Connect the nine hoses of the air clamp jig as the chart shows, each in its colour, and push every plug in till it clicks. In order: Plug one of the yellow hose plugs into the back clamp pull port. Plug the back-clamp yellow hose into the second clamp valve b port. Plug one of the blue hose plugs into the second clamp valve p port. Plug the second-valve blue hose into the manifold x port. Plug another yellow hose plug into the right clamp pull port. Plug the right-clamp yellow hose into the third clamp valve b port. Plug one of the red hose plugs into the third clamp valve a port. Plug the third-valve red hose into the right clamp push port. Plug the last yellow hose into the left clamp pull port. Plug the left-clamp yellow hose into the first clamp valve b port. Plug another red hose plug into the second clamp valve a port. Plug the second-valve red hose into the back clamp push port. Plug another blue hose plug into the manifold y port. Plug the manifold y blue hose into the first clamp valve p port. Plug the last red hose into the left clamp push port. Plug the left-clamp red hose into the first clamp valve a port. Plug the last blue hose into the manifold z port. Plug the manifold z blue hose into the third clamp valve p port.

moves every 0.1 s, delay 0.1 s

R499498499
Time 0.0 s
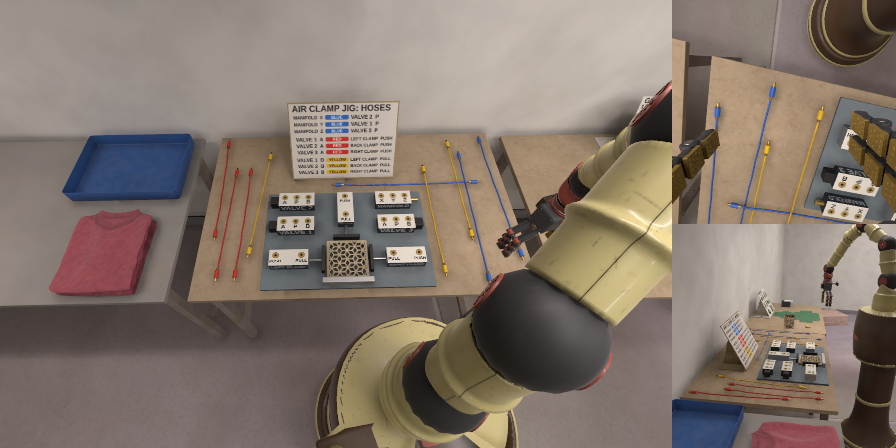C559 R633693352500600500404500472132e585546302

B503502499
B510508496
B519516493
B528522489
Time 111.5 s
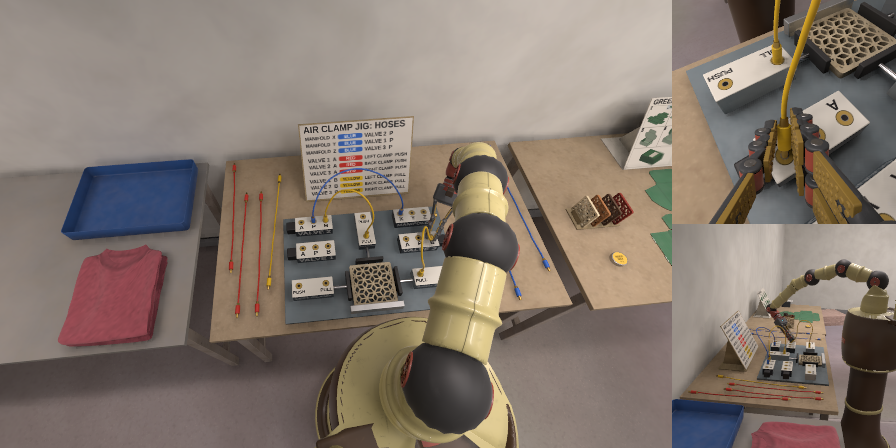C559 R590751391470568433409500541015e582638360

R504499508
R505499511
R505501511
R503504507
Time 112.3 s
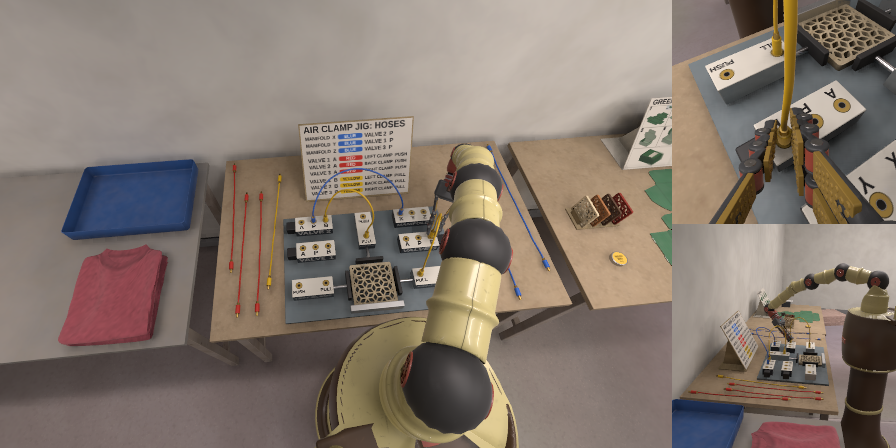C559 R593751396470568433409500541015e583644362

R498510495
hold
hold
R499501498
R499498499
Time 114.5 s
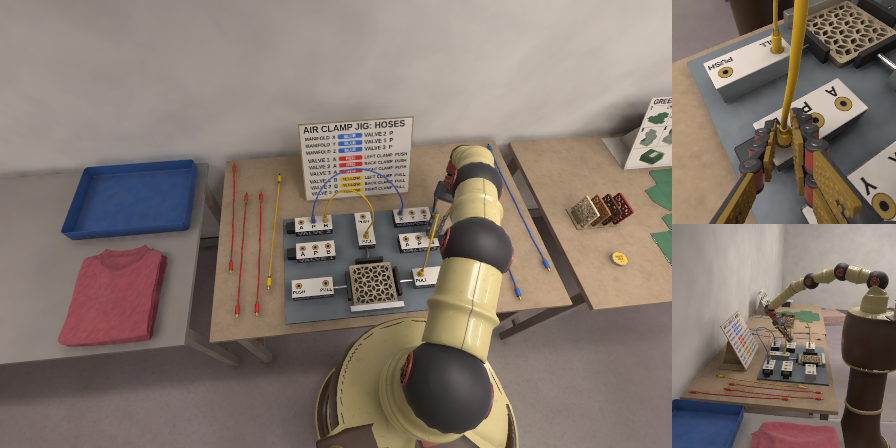C559 R592752394470568433409500541015e582643360

hold
hold
hold
R501493502
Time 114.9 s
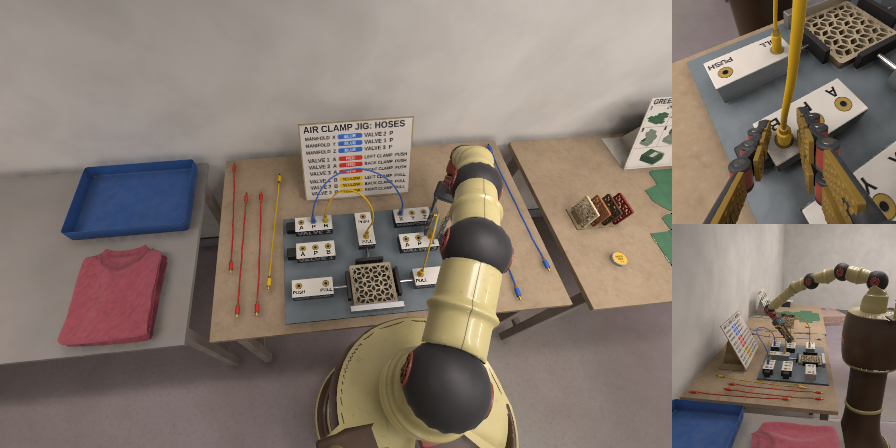C559 R592752394470568433409500541029e582643360

R505481511
R509467520
R511455526
R510446523500499500500
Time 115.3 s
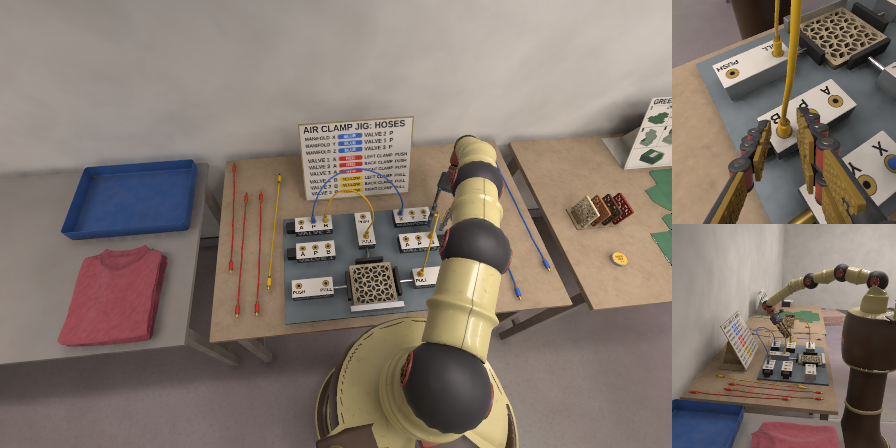C559 R596738403470568433409500541029e583642361

R507438514501496499500
R502434505502492499500
R498434499503487499500
R493440495504483499500
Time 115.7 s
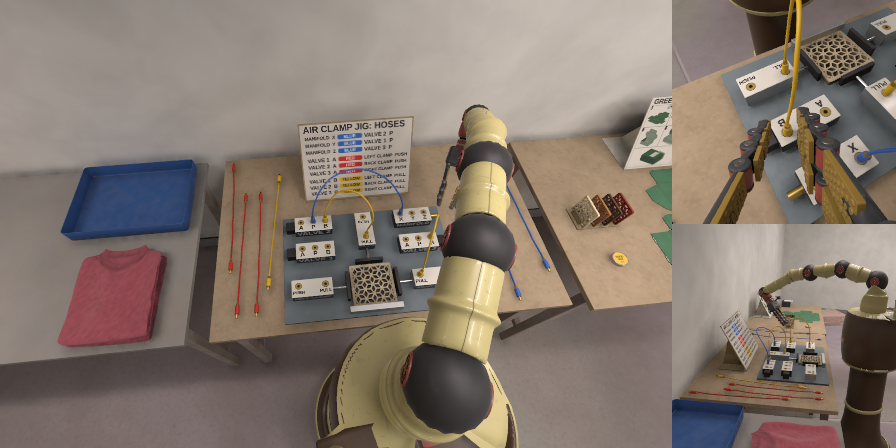C559 R597716406478571433405500531029e580622362

R484450491505481499500
R472463487505478499500
R460475481506474499500
R453485478507470500500
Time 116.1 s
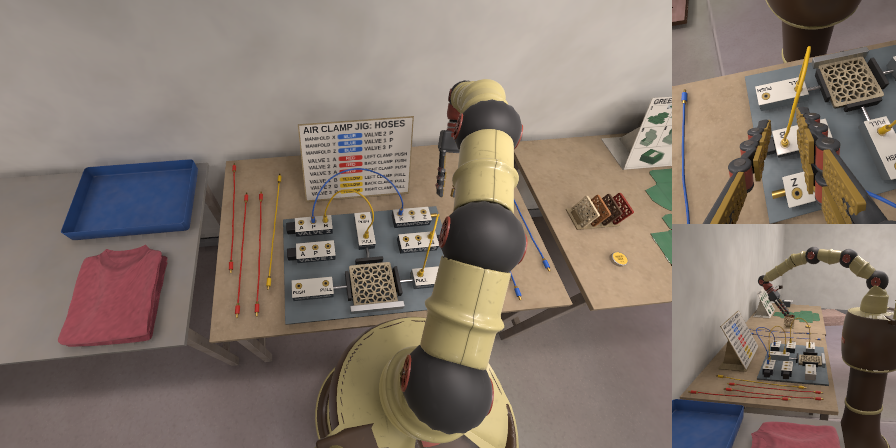C559 R585700400503577437400501496029e567594357

R449493476508468501500
R448499475508467502500
R448503476507467504500
R449506476507467505500
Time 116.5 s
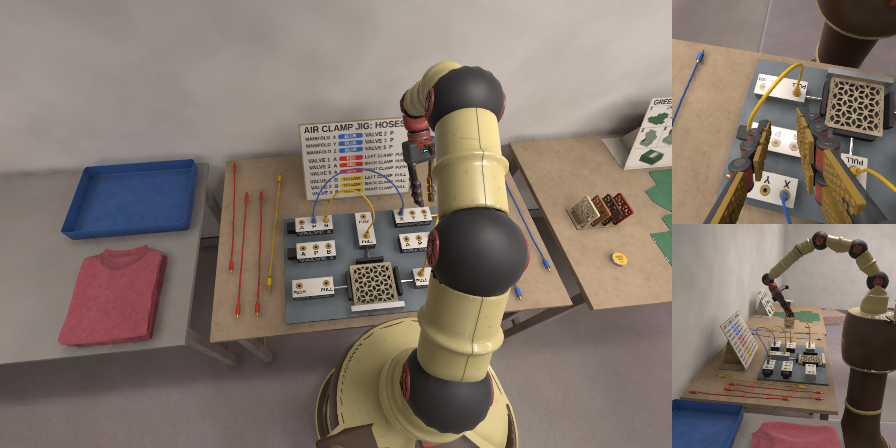C559 R567700393525583451411501455029e548574346

R449509477507468506500
R449510477506468506500
R449511477505468507500
R449512477505468508500
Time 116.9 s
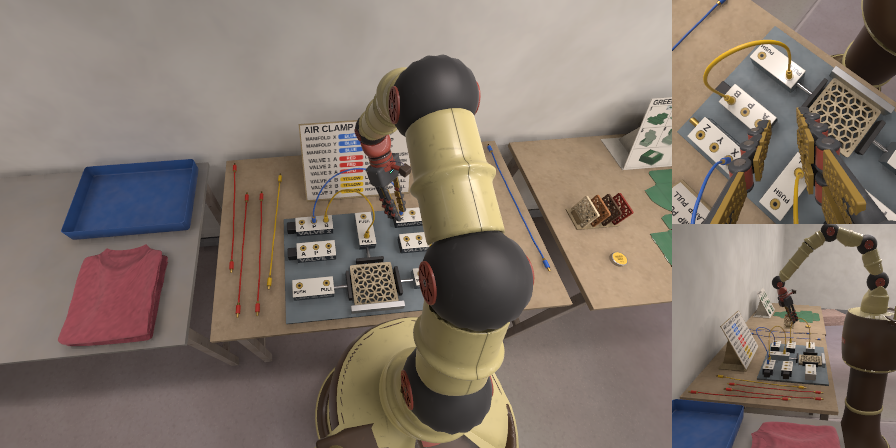C559 R546705384537589474441500419029e533564334

R450513477504468509500
R451513477503468509500
R451514478502468509500
R450514478501468510500
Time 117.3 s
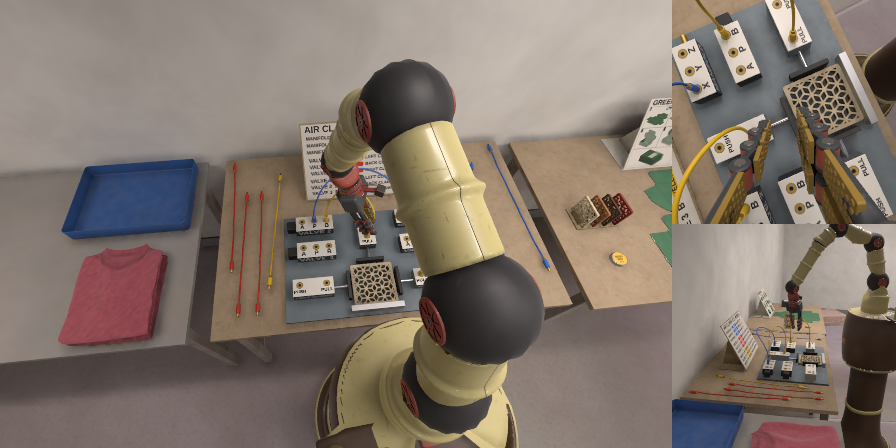C559 R522712374533594497490501401029e522559323

R450514478499468510500
R451514477498468510500
R451514478497468510500
R450514478497467510500
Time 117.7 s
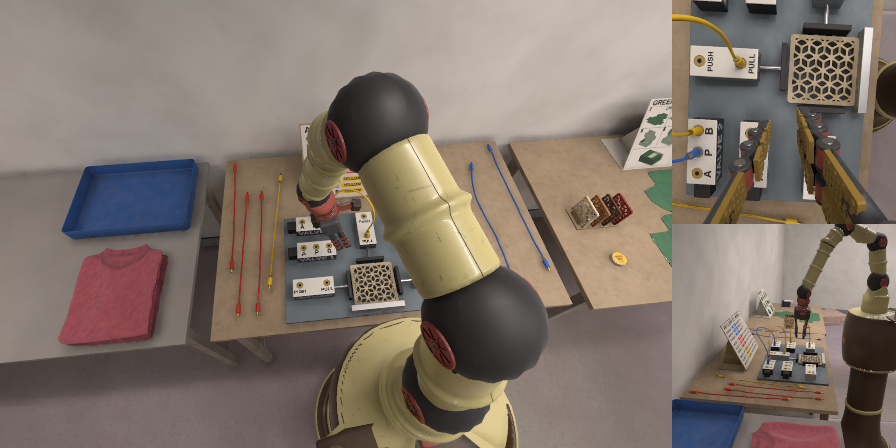C559 R504717367521597506531500405029e514559317

R450514478496467509500
R450513477495468508500
R450513478493468508500
R450514478492468508500
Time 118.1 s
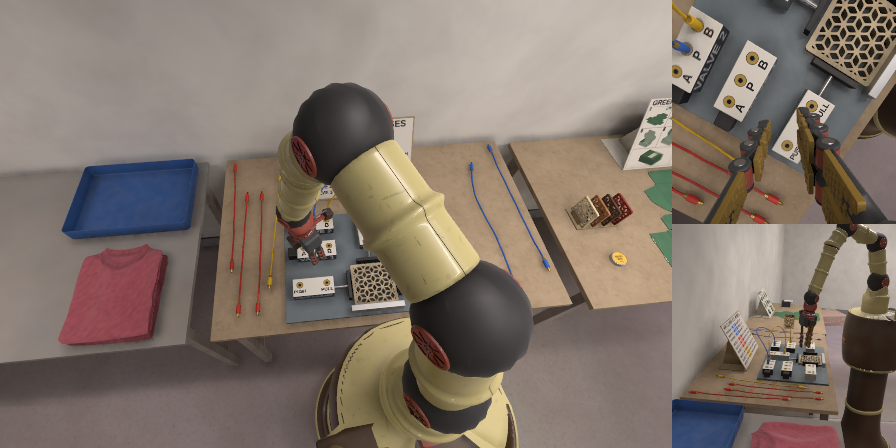C559 R482724357508599507571499429029e504560316

R450514478492468507500
R449514477492468506500
R447513476491468505500
R445514475491470504500
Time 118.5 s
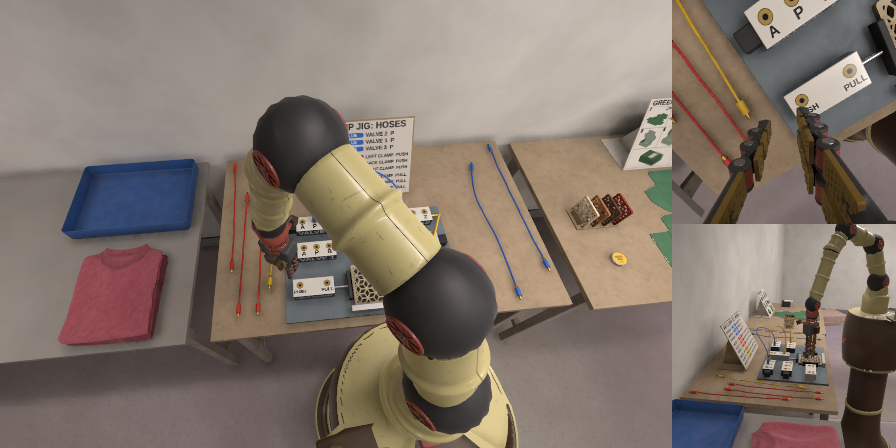C559 R458731347500600495597499474029e492566316

R443514475492474503500
R443516475493479502500
R443518476495484502500
R448521478497489501500
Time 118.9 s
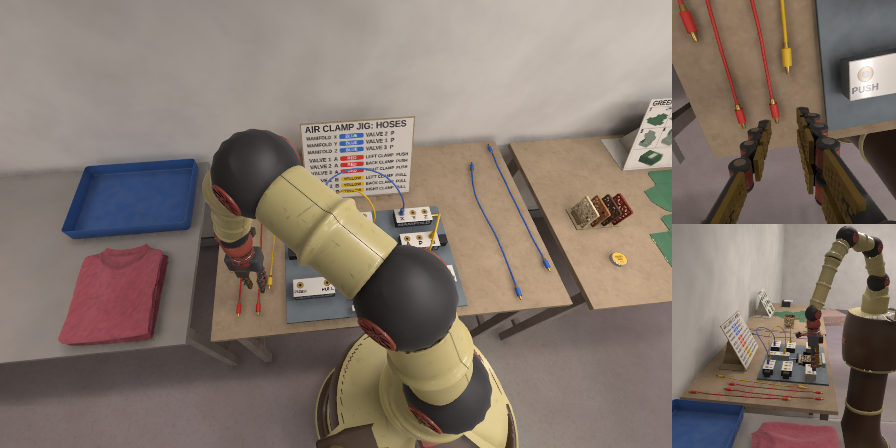C559 R437737338501599488600499501029e478577313

R458523482498495501500
R469524487
R484522493499500502500
R495517497
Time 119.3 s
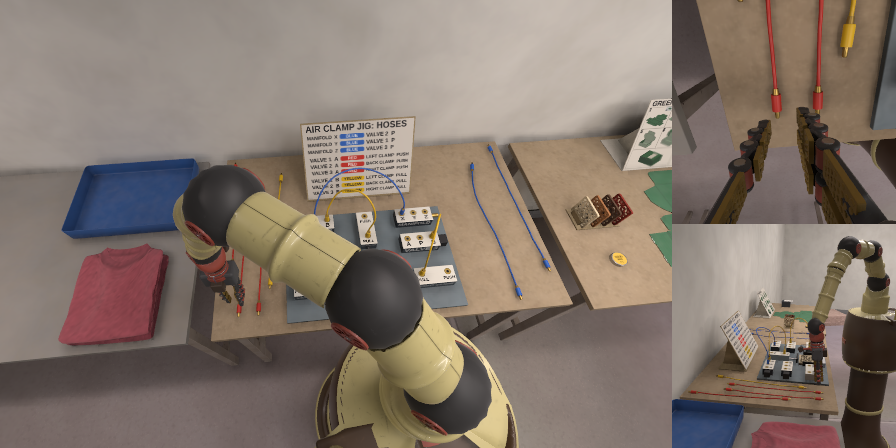C559 R424747332502599487600499507029e469589312

R500508500
hold
hold
hold
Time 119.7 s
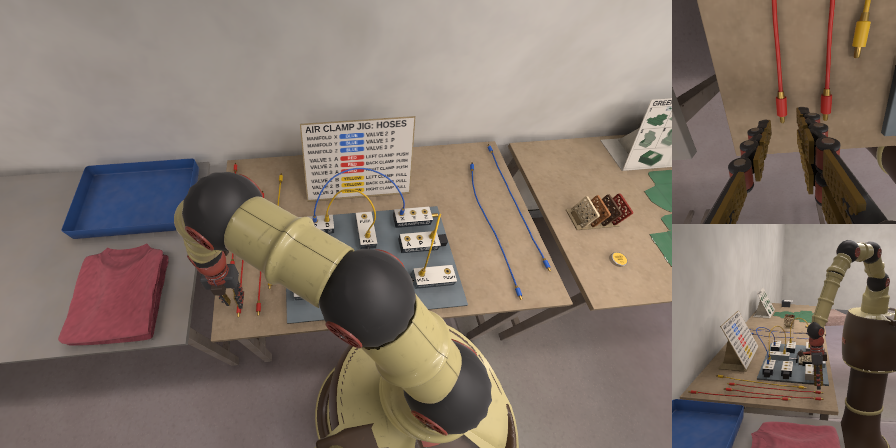C559 R423750332501599486600500506029e468591312

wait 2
R502498500
hold
R502498500
hold
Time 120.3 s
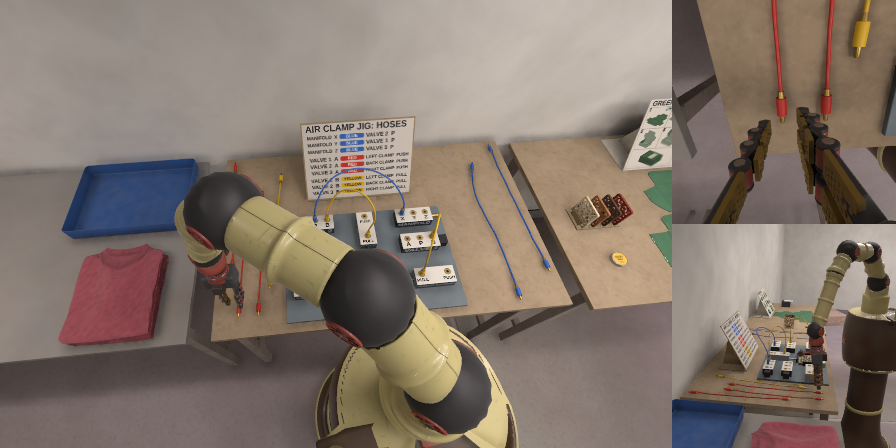C559 R423750332501599486600500506029e468591312

hold
R500512502
R499525504
R500534504
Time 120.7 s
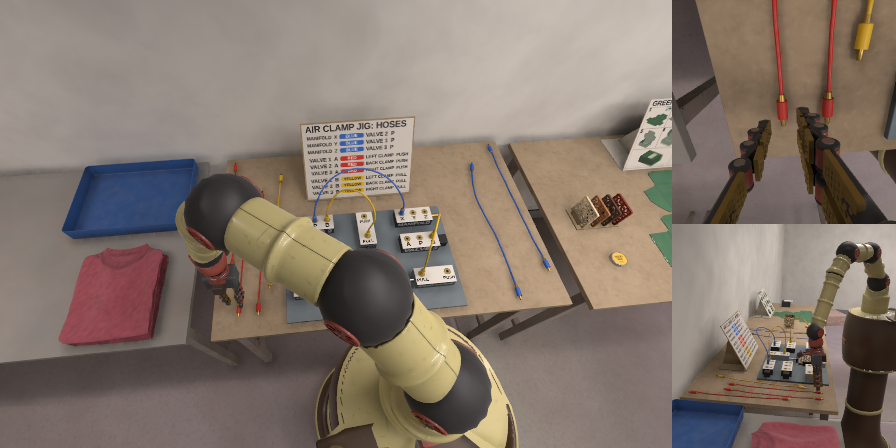C559 R423755333501599486600499506029e466596314

R499532504500499501500
R501525501
R501516499
R501506499
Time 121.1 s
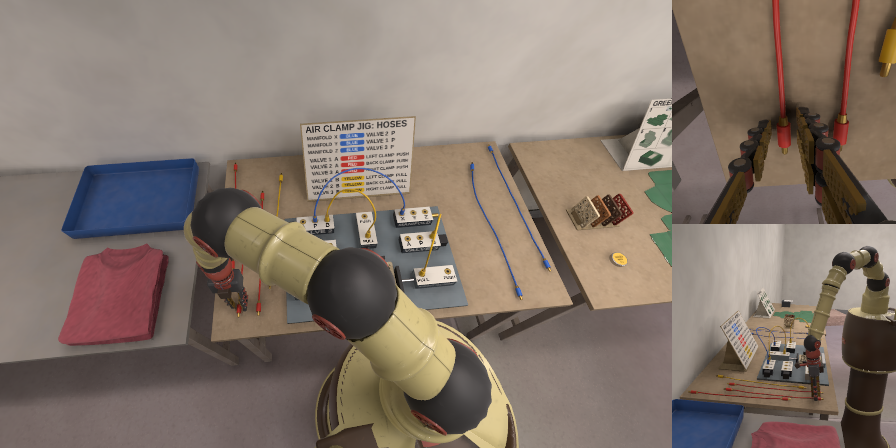C559 R423767334501599486600500507029e464606315

hold
hold
R502501499500500500471
hold
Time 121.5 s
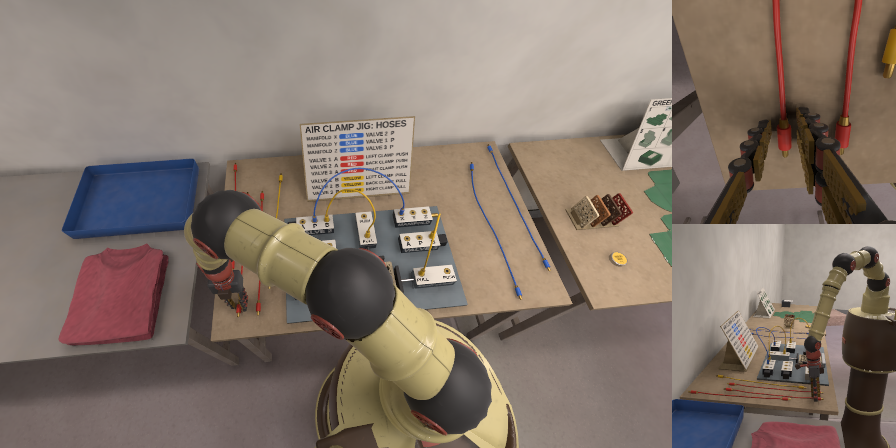C559 R422767335501599486600500507029e463606316

hold
hold
hold
hold
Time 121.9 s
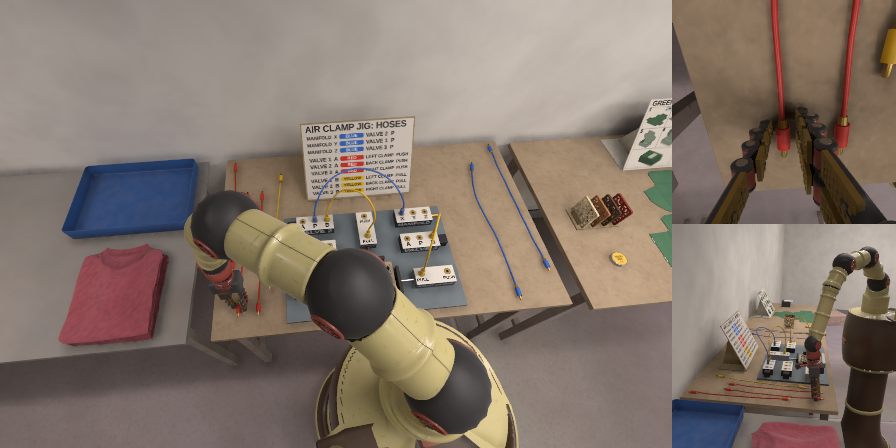C559 R422767334502599487600499507020e463606316

hold
hold
R500500499
hold
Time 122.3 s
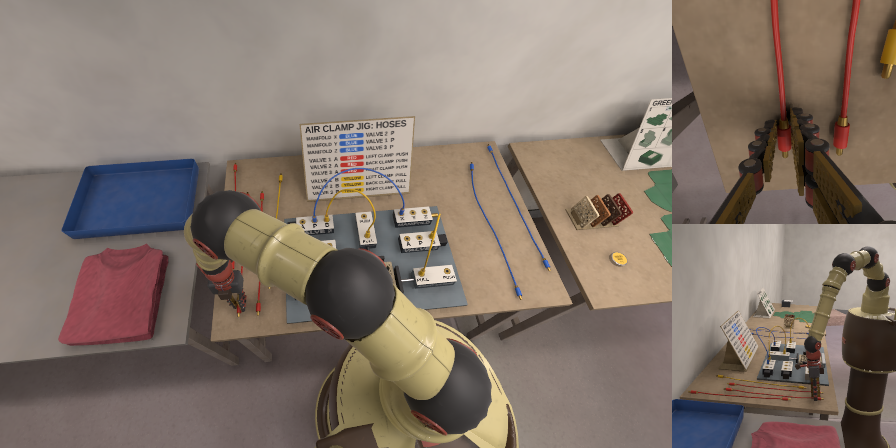C559 R422767334502599486600499507015e463606316

R500492499
R500478499
R501459501
R503441502
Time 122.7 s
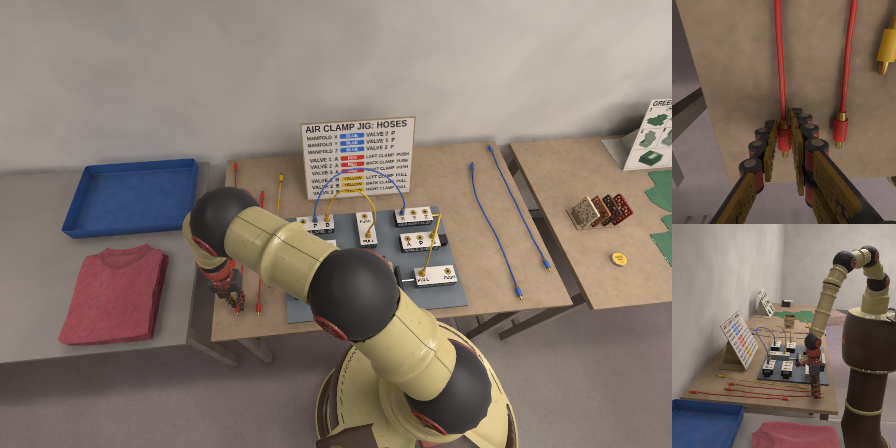C559 R423759334501599486600500507015e466599314

R503431503500501500500
R503427503
R503427504499501499500
R502427505499501499500
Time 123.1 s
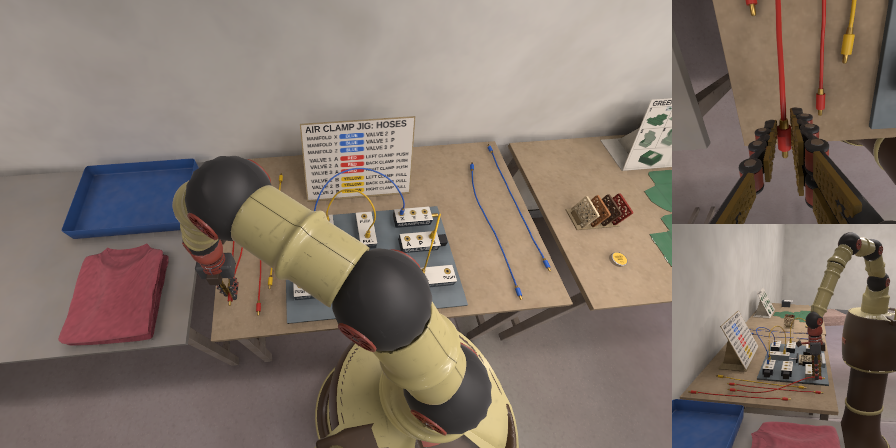C559 R423731336499599487600501506015e474577310

R502427506499502499500
R502426506499503499500
R503426506499503499500
R503426506499503499500
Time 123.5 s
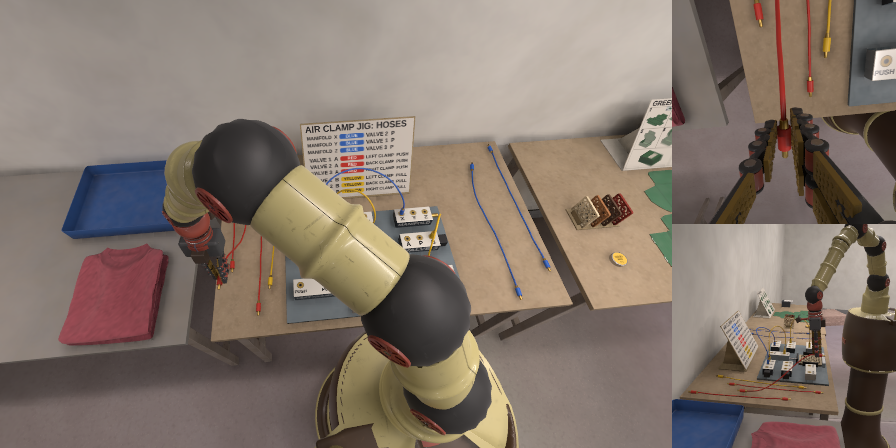C559 R424697339499599486600501501015e486558304

R503428506500503499500
R503431506500504499500
R503439505499504499500
R502449504499503499500
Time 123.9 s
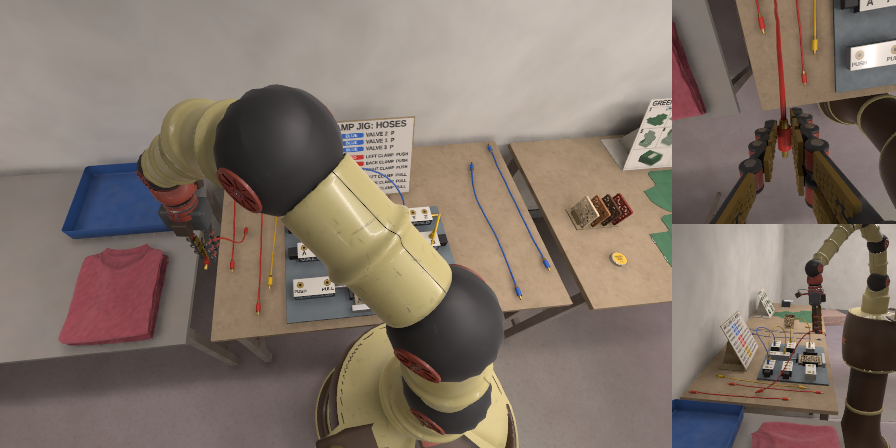C559 R424671342498599486600501496015e496546298

R502460503500502499500
R502468503500502499500
R503472503500502499500
R503473503500502500500
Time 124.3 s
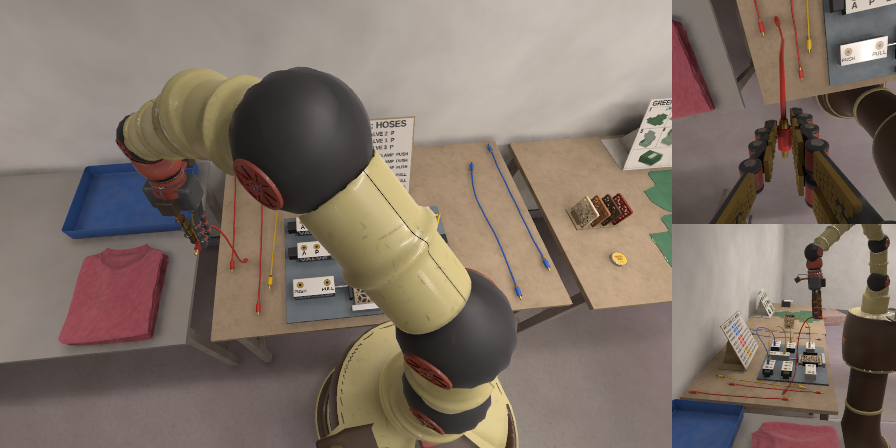C559 R425660343499599486600500493015e500542296

R503478502500502500500
R503488500
hold
hold
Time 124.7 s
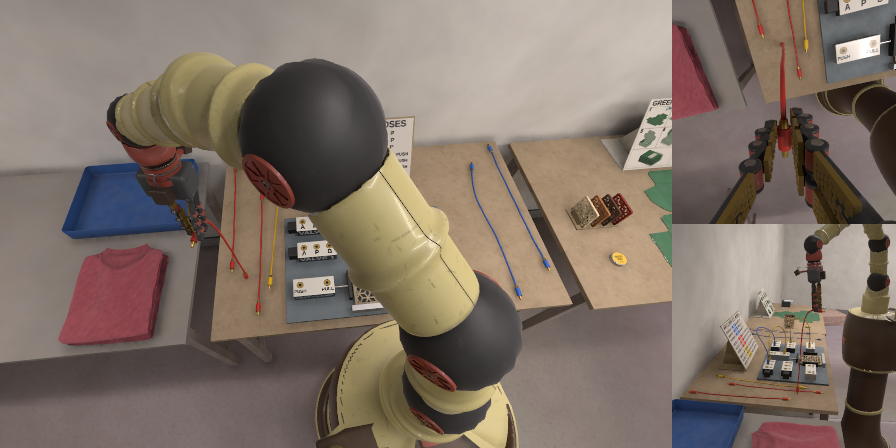C559 R425655344499599486600500492015e501540295

hold
R503479502500501500500
R506458505500503500500
R509439508500504501500
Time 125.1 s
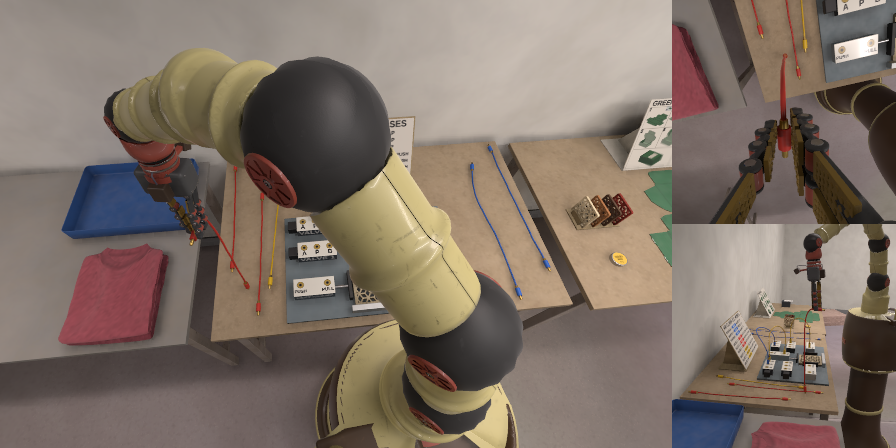C559 R426644345498599486599500489015e505538294

R513434509500505500500
R516430512500506500500
R519431515500506499500
R523434518500505499500
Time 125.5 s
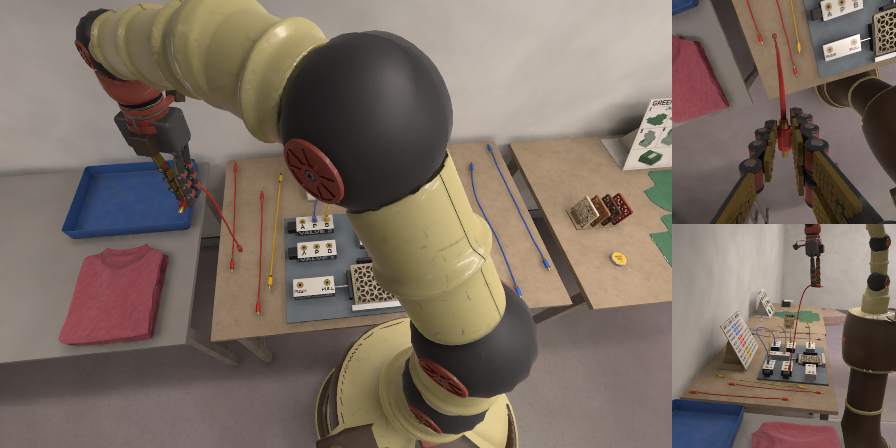C559 R432616351497599487598500481015e512532291

R527436520500505499500
R533439522500505500500
R539442524500506500500
R545448526501506499500
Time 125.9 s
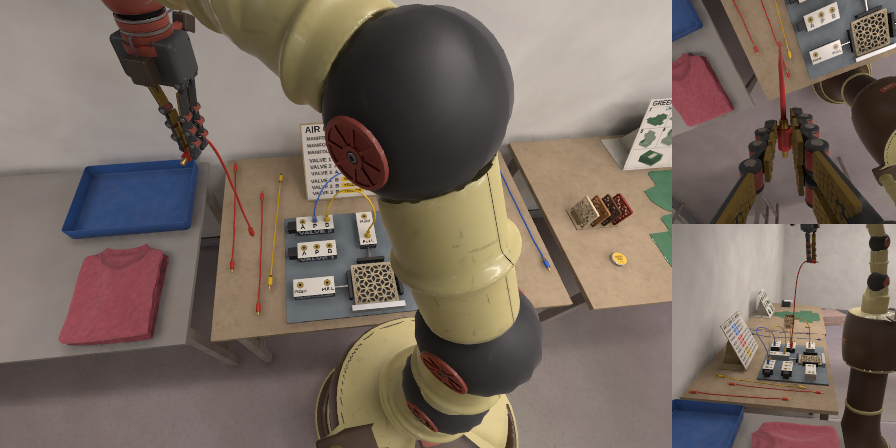C559 R444595359496599487597501474015e519529290

R549454528502506499500
R553461529503505498500
R556467531504505498500
R559474533505506497500
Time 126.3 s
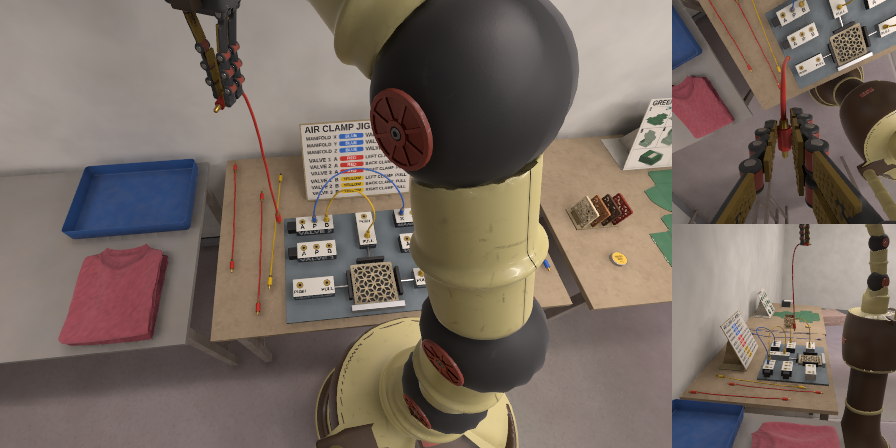C559 R464579371496599491594501467015e526527291

R562481533505506497500
R564487533506505497500
R565491533507505497500
R566495533507506496500
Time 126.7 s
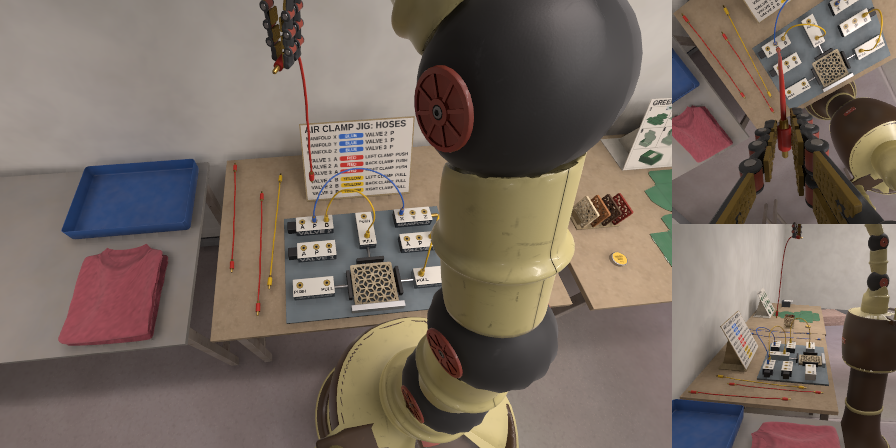C559 R490573384498600498591501459015e532526291

R566498533507506495500
R566502533508506495500
R566506532508505495500
R566511530507505496500
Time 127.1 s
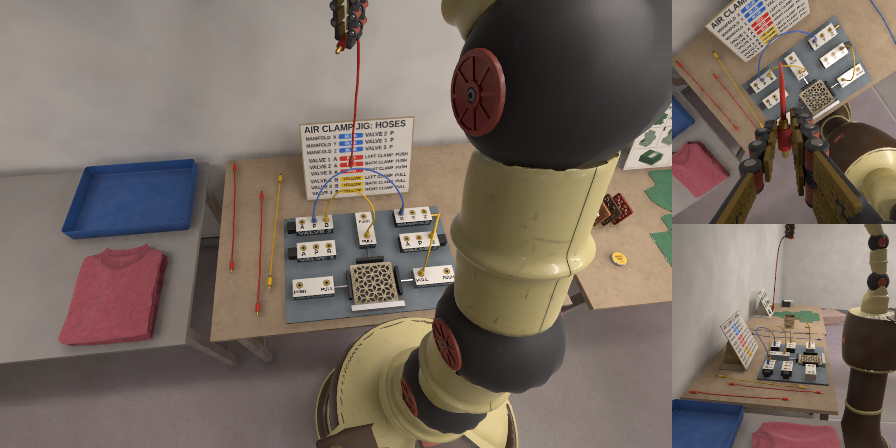C559 R516574398504600508588500452015e538526292

R566515529507506496500
R565519528507506495500
R564522527508506494500
R563527526507506495500
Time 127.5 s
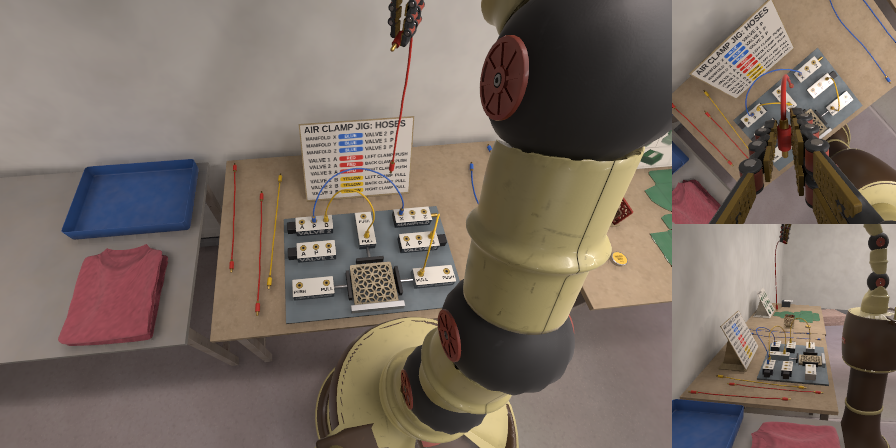C559 R542581409510598516583500445015e543526294

R562531524507505495500
R560534523507505495500
R558537521507506494500
R556540519507506494500
